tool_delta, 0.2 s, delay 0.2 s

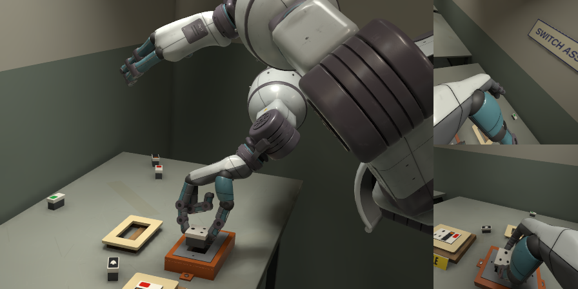R -3 490 1038, -13 92 -36, -95 -2 31, 22, tips 21 29 153, 22 88 154, 9 55 79. L -105 156 1086, -38 55 74, 77 -26 59, 119, tips 21 14 152, 30 -130 154, 6 -130 154. Base. Camera 1420, 2 28 96, 100 -7 0

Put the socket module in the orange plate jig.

R497498501501500501485t502528492i504472492m500500500 L500500500 B500500500
